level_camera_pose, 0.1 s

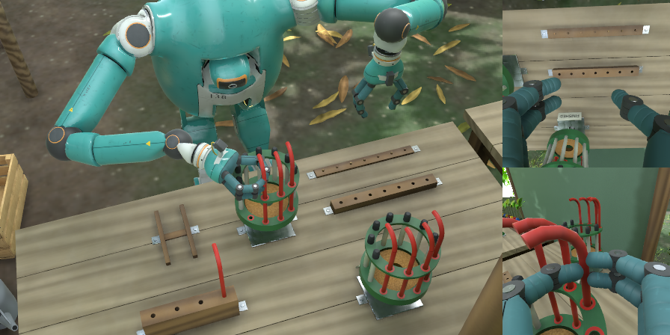R -4 1015 822, 88 8 -47, -48 1 -88, 2, tips 0 -12 129, 12 8 131, -12 8 130. L 269 982 1028, 0 100 0, 98 0 20, 56, tips 0 37 146, 12 -36 146, -12 -36 147. Base. Camera 1273, -3 76 65, 100 4 0
R499754455588508453452501412002t500500500i500500500m500500500 L567746507500600500598500520056t500500500i500500500m500500500 B500500500

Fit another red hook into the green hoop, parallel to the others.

R499754456588508453452502412000t500519484i500481487m500482488 L567745507500600500598500520056
